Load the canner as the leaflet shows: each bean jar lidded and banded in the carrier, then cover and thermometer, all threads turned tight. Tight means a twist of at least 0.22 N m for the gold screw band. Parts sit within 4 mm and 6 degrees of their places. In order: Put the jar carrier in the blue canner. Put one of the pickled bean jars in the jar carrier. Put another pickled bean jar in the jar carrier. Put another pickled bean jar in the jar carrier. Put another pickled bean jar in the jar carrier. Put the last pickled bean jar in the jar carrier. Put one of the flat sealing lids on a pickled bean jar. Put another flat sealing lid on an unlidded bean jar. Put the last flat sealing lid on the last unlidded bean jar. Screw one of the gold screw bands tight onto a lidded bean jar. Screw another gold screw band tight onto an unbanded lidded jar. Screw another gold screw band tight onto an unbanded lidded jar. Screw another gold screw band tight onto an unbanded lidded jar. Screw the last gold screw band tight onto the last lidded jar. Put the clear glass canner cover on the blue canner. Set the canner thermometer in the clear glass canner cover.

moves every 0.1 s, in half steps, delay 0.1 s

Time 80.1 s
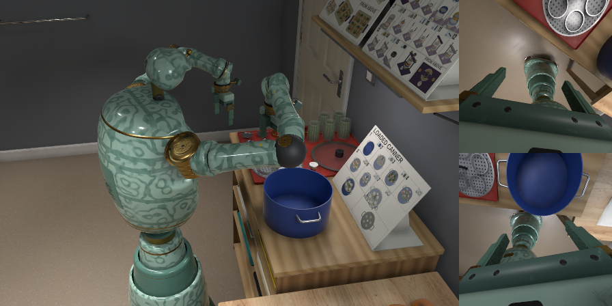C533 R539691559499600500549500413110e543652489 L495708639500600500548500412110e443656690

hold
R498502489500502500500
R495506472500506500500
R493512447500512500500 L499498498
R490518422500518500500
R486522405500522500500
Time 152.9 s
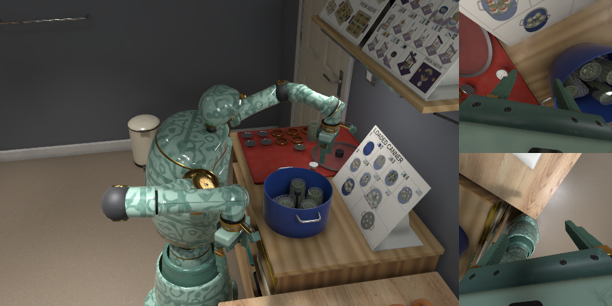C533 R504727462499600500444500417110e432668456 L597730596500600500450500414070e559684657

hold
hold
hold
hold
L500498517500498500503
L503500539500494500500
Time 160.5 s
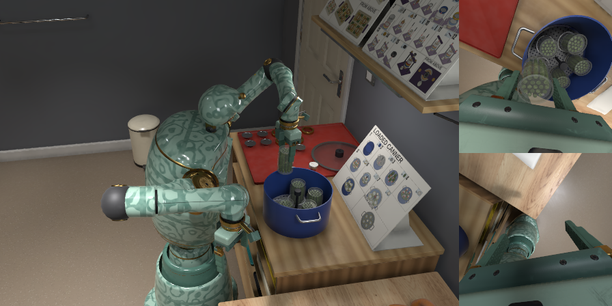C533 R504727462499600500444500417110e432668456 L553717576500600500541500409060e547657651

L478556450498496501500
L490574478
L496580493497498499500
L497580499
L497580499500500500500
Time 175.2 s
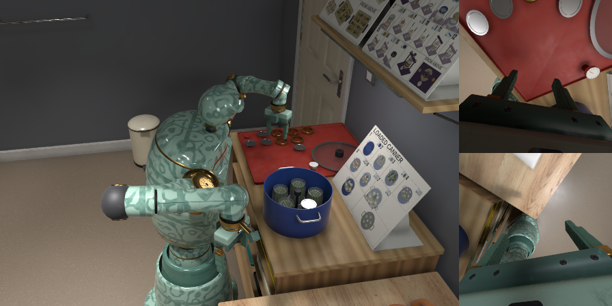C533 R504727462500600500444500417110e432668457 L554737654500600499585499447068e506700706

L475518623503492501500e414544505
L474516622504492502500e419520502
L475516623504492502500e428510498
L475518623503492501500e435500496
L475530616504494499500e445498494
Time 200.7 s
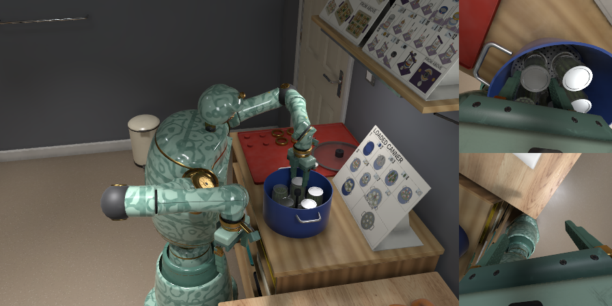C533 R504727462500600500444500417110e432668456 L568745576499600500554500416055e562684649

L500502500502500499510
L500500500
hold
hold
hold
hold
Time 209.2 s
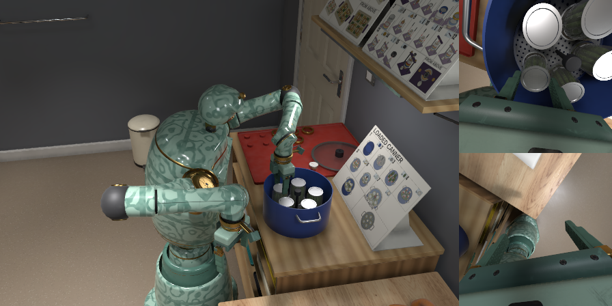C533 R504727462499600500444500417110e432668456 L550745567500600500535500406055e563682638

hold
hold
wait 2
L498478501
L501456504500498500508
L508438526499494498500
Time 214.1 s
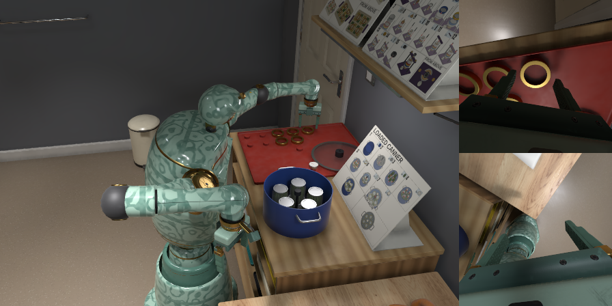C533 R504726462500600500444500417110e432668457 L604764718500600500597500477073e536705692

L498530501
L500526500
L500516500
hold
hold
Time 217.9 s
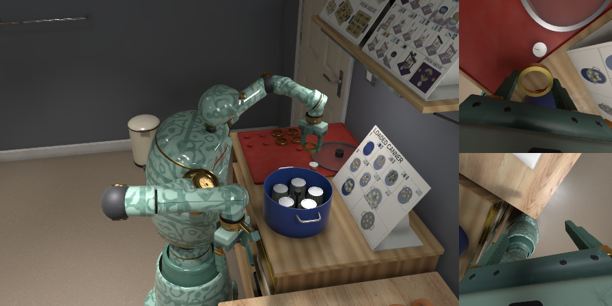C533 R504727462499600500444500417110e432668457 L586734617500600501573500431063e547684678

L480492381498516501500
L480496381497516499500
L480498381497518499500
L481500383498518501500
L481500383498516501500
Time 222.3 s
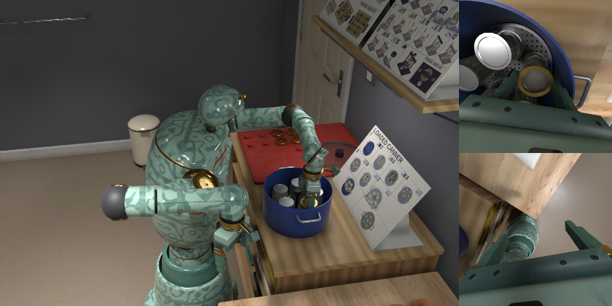C533 R504727462499600500444500417110e432668457 L573746543501600500485500401063e565692616

L499510503501602502500
L499510503501602502500
L499510503501602502500
L499510503501602502500
L501510502501602502500
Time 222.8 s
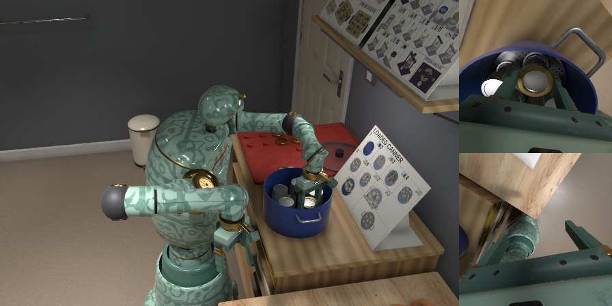C533 R504727462500600500444500417110e432668457 L573746543501600500410501456063e566702615

L500510500501604502500
L500510500499602503500
L500510500499602503500
L498510501500600500500
L501510502500604500500
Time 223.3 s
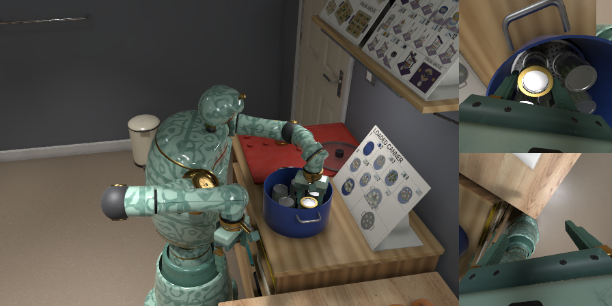C533 R504726462500600500444500417110e432668457 L573746543500600500412500548063e565710613

L501510502501602502500
L500510500501602502500
L500510500501602502500
L500510500500600500500
L500510500498604501500
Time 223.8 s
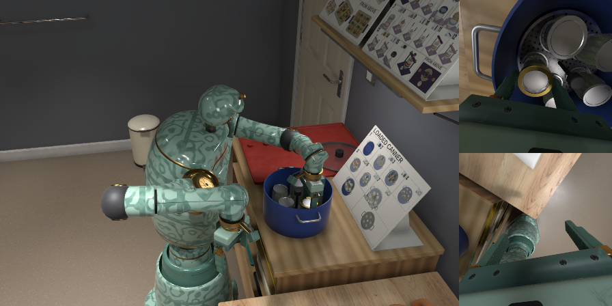C533 R504726462500600500444500417110e432668457 L573746543500600500489500599063e564718611

L500510500501602502500
L500510500501604502500
L500510500499604503500
L500508500498604501500
L499508498498600501500
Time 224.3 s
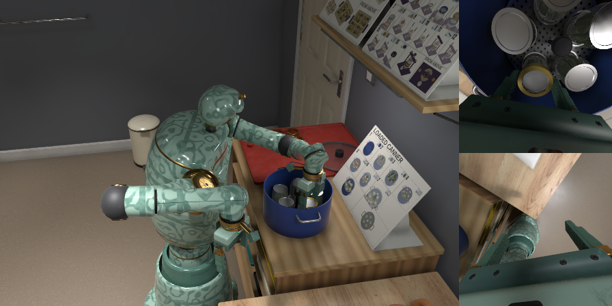C533 R504726462500600500444500417110e432668457 L573746543500600500576500565063e562723608

L499510498501600502500
L499510498501592502500
L498510501499576503500
L498508501499548503500
hold
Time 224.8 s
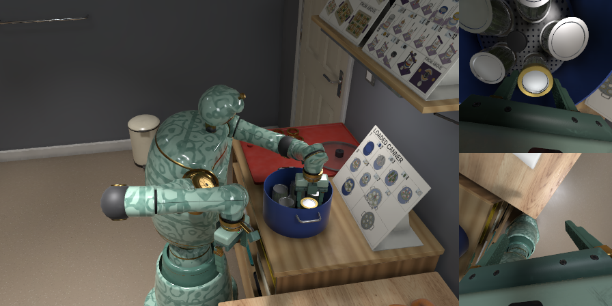C533 R504726462500600500444500417110e432668457 L573747543501600500599499485063e562723608

hold
L500500500500500500510
L500500500500500500508
hold
hold
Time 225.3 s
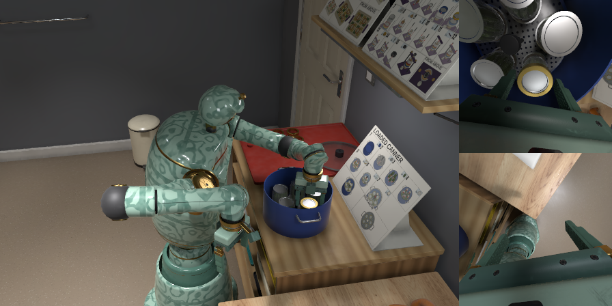C533 R504727462499600500444500417110e432668457 L573747543501600500597499477073e562723608

hold
L498492501501484502500
L498482501501462502500e511464509
L498478501500432500500e517436522
L498476501500406500500e517412529
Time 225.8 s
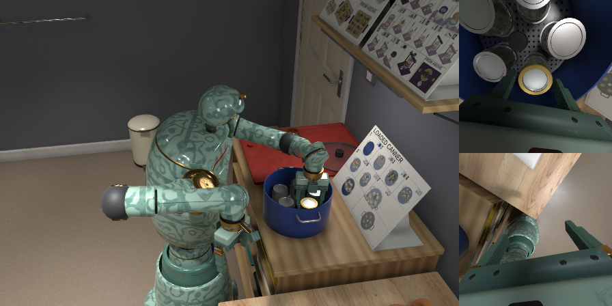C533 R504727462499600500444500417110e432668457 L573745543500600501600500497071e563720609

L500482500499396498500e511420524
L500492500499392498475
L500496500500392500500
L500496500500392500500
L500498500500392500500
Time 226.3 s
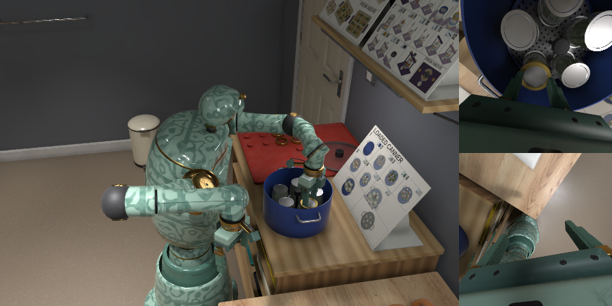C533 R504727462499600500444500417110e432668457 L573742543500600501557499582046e565701614

L500498500499392498500
L500498500499392498500
L498498501500392500500
L498498501500392500500
L499498498500394500500
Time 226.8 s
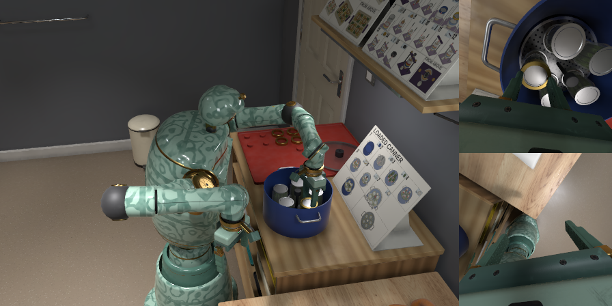C533 R504727462499600500444500417110e432668457 L573742543500600500457500590046e564689616

L499500498498394501500
L500504500500392500500
L498508501500404500500
L497508499500418500500
L500504500500448500500
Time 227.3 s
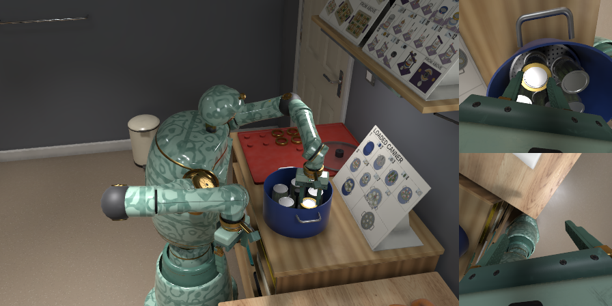C533 R504727462499600500444500417110e432668457 L573744543500600500401500516046e561679615

L500500500500480500500
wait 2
L498502501
L498508501
L500514500500506500500
L500520500500518500500
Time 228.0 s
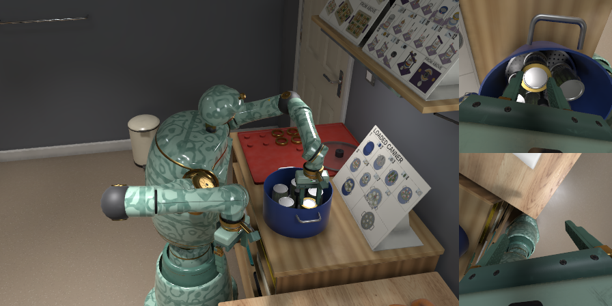C533 R504726462500600500444500417110e432668457 L573744543501600500400501500046e560677614

L500524500501540502500
L499528503501570502500
L499530503500592500500
L499532503501600502500
L501532502501602502500
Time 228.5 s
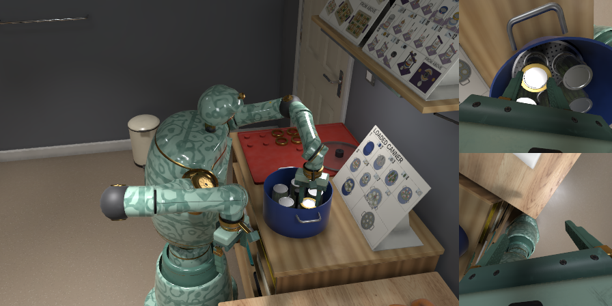C533 R503727462500600500444500417110e432668457 L573744543501600500417501555046e563685615

L501532502500602500500
L501532502500604500500
L501532502501602502500
L501532502501602502500
L501530502501602502500
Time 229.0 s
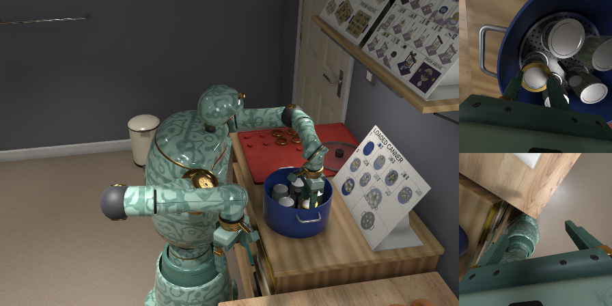C533 R503726462500600500444500417110e432668457 L573744543501600500487500599046e565694615

L501530502501602502500
L501532502501602502500
L501532502501602502500
L501532502501602502500
L501530502501598502500
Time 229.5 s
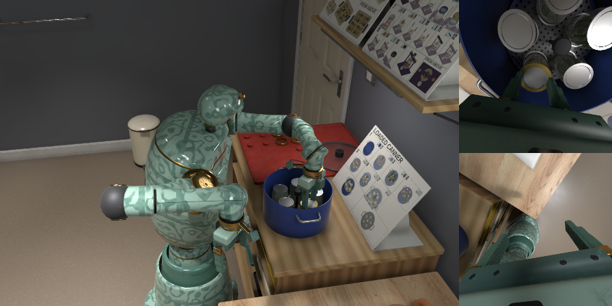C533 R503726462500600500444500417110e432668457 L573744543501600500574499567046e566704614

L501530502501588502500
L501532502501574502500
L502534503501558502500
L502534503501548502500
L501534502501542502500
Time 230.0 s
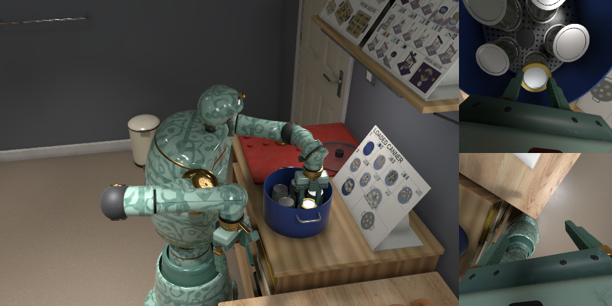C533 R503726462500600500444500417110e432668457 L573744543501600499600499499046e565711613

L501536502501540502500
L502536503501542502500
L502536503503536501500
L504536502503522501500
hold
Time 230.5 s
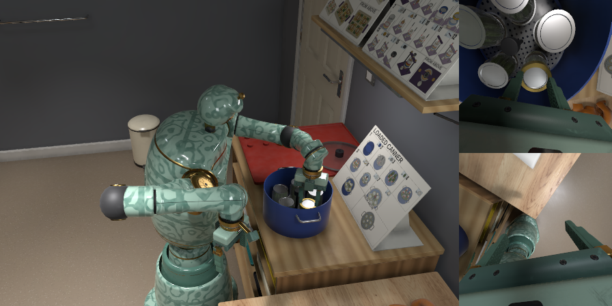C533 R503726462500600500444500417110e432668457 L572744543501600499593499464046e564714612

hold
L503500501
L502490503501500502527
L502458511500496500500
L499426527500488500500
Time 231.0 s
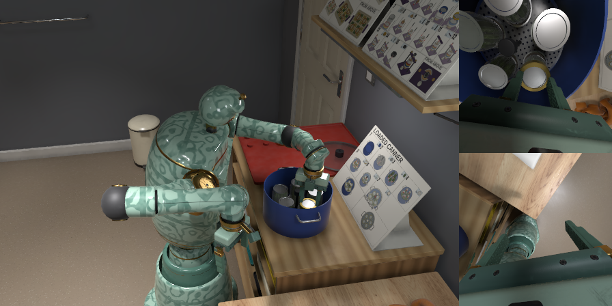C533 R504727462499600500444500417110e432668457 L573743543500600500592500462048e565712612

L501438562500468500500e510428568
L503472597500448500500e509448605
L506492619500438500500e502466627
L504498623500436500500
L503498621501434502500
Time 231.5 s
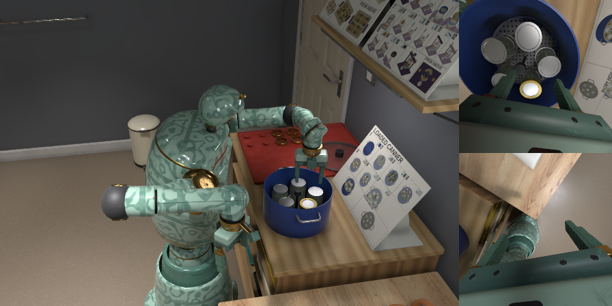C533 R504726462500600500444500417110e432668457 L574732563501600500600499496073e567697633

L504498623501434502500
L505500625501434502500
L503502626501434502500
L503502626501434502500
L504504623501434502500
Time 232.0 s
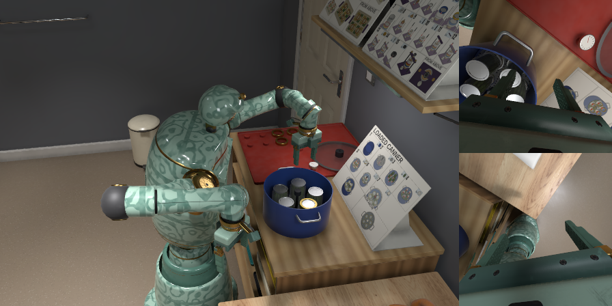C533 R504726462500600500444500417110e432668457 L576732596501600500584500554073e558693665

L504508620501434502500
L504512623501434502500
L504514623503436501500
L504516623503436501500
L503516621501436502500
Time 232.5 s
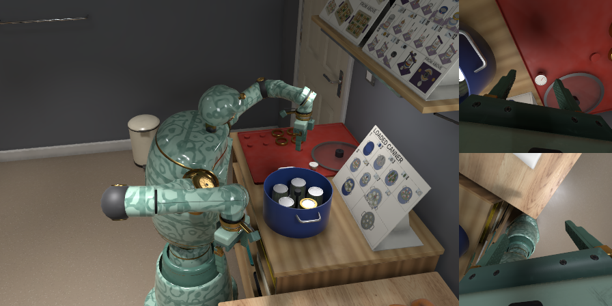C533 R504726462500600500444500417110e432668457 L577734629500600499536500593073e538694690

L502516624501434502500
L504514623503434501500
L504514623503434501500
L504516623503434501500
L503516621502436499500
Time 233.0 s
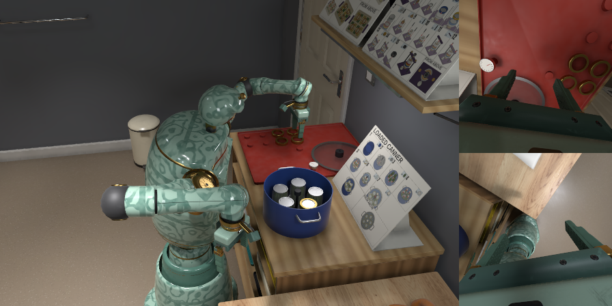C533 R504726462500600500444500417110e432668457 L579738662500600499475501597073e519699702

L504514623502436499500
L502514624503434501500
L503516621503434501500
L504518620503436501500
L502530610503442501500
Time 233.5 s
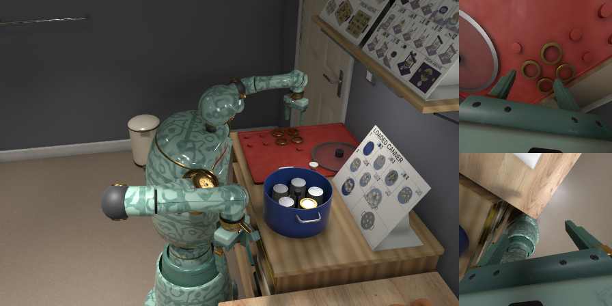C533 R504726462500600500444500417110e432668457 L580742695500600499424500565073e510702705

L501548594503450501500
L501568565502466499500
L501578533502482499500
L500566514
L501548504
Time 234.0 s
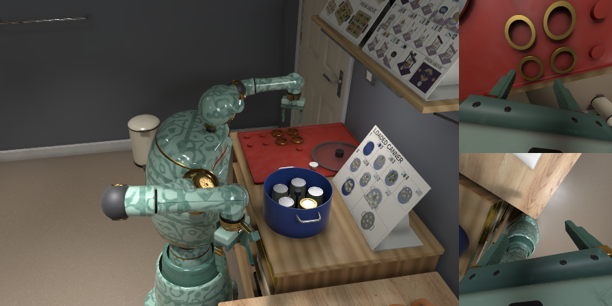C533 R504726462500600500444500417110e432668457 L581757716500600499405500531073e509704705

L500524500
L500508500502500499500
hold
hold
L510500493
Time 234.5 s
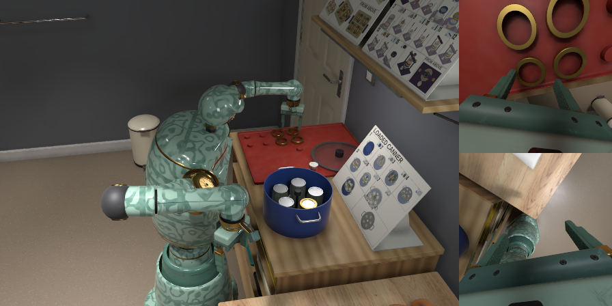C533 R504726462500600500444500417110e432668457 L581764716500600500405500531073e509705705

L518500490
L514500493
hold
hold
hold
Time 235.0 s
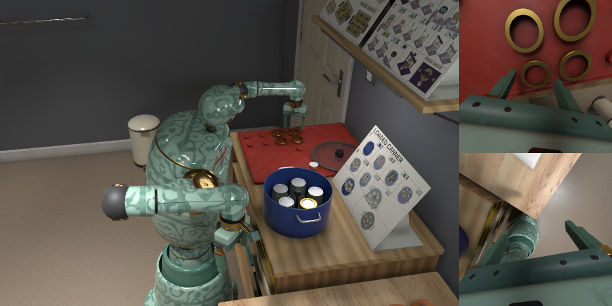C533 R504726462499600500444500417110e432668457 L584764715500600500405500531073e512705705

hold
L497512499
L497526499
L498530501
L499526503
L498516501
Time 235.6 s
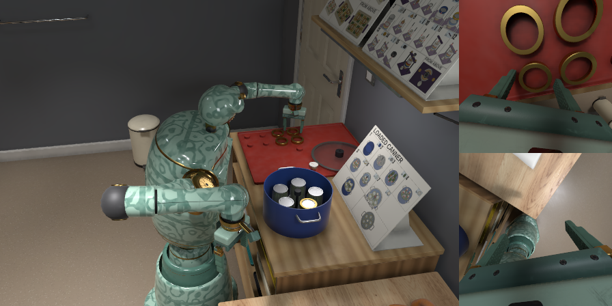C533 R504726462499600500444500417110e432668457 L584768715500600500405500531073e512706705

hold
hold
L500500500502500499460
L500500500502500499460
L498498501500500500460
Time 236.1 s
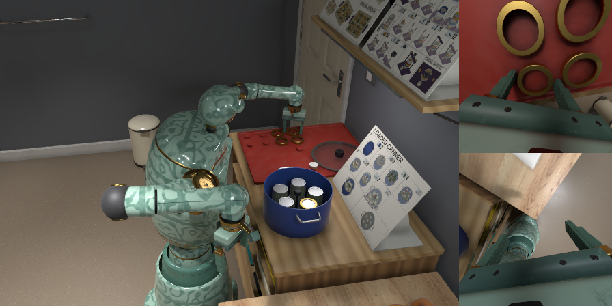C533 R504726462500600500444500417110e432668457 L584771715500600500405500531063e512707705

L500498500500500500490
L500500500500500500490
L499500498500500500490
hold
hold
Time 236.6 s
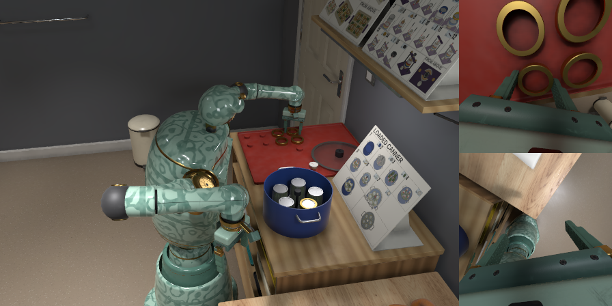C533 R504726462499600500444500417110e432668457 L584771715500600500405500531063e512707705

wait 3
L500480500
L499456498
L500430493498496501500
L501414480498490501500
L501424444501474502500
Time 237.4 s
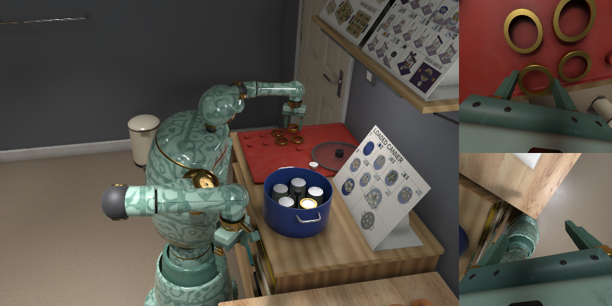C533 R504726462499600500444500417110e432668457 L584762714501600500405500530063e511705705

L501444410501458502500
L501460388498446501500
L501472381498442501500e518486495
Re501496497 L501476376498440501500e528482491
L501476374498440501500
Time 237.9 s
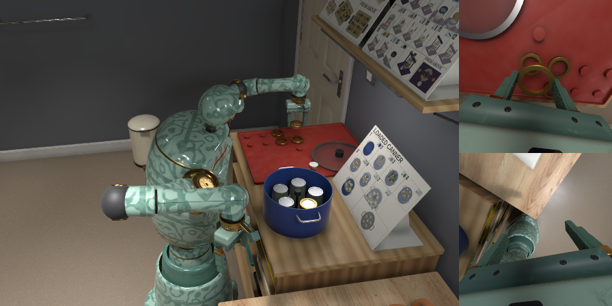C533 R504726462499600500444500417110e432668456 L584747691501600501400501490063e512703704

L502476375498440501500
L502476375498440501500
L499476375498440501500e556470472
Re501498502 L499476375498440501500e560462464
L499476375498440501500e565456456
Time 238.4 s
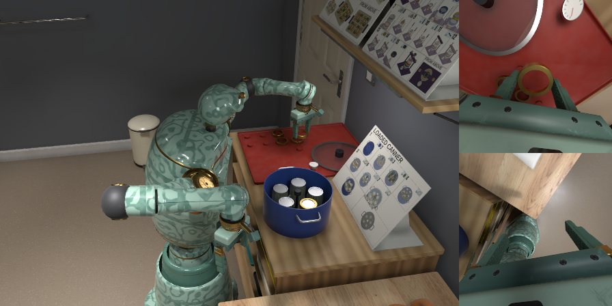C533 R504726462499600500444500417110e432667456 L583741658500600501422501438063e525697699

L499476375498440501500
L499474375497440499500
L498476373497440499500
L499478375500440500500
L501482376500440500500
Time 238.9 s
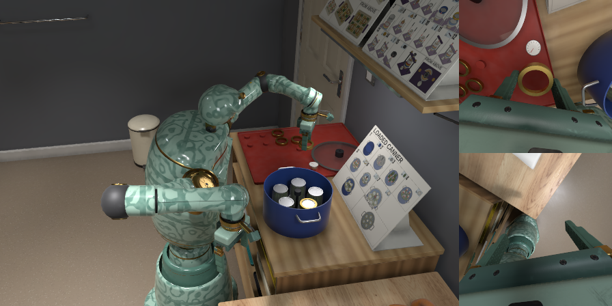C533 R504726462499600500444500417110e432667457 L583734624500600501467501406063e542684684

L499488375497440499500
L499492377497442499500
L501496376497442499500
L499498377499442498500
L499500377499442498500
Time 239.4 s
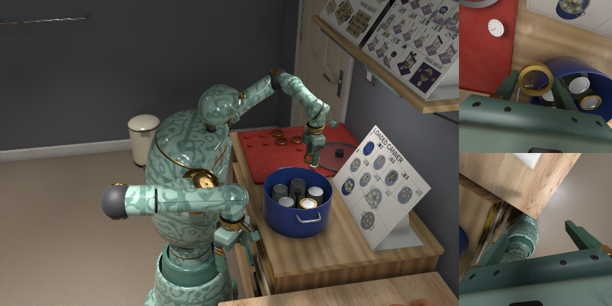C533 R504727462499600500444500417110e432667457 L583732591499600501522501402063e554671658

L500502382497444499500
L497518400497452499500
L499534423499464498500
L500542457499480498500
L500540486
